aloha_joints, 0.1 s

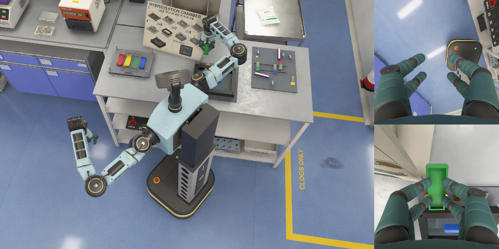R joints 62 111 -66 93 -81 86 -49, 297 -614 111, 0 0 -100, -84 -54 0, 16, tips 19 -15 131, 19 17 131, -19 16 132, -19 -16 131. L joints 117 94 -100 127 -81 105 -56, 338 368 162, 0 0 -100, 0 -100 0, 38, tips 19 27 131, 19 -27 131, -19 -27 131, -19 27 131. Torso joints 664. Base. Camera -473 611 1660, 28 -39 -88, -78 -63 3
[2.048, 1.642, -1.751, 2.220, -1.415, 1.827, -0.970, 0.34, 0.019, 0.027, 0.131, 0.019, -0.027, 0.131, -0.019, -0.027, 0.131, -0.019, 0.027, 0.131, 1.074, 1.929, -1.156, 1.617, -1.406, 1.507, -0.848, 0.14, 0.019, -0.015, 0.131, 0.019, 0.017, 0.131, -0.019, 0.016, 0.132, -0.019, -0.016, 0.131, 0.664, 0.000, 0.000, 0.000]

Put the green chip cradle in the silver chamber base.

[2.048, 1.641, -1.752, 2.218, -1.416, 1.826, -0.971, 0.33, 0.019, 0.027, 0.131, 0.019, -0.027, 0.131, -0.019, -0.027, 0.131, -0.019, 0.028, 0.131, 1.068, 1.903, -1.137, 1.639, -1.418, 1.514, -0.799, 0.01, 0.019, -0.009, 0.129, 0.019, 0.007, 0.128, -0.019, 0.006, 0.128, -0.019, -0.007, 0.128, 0.664, 0.000, 0.000, 0.000]
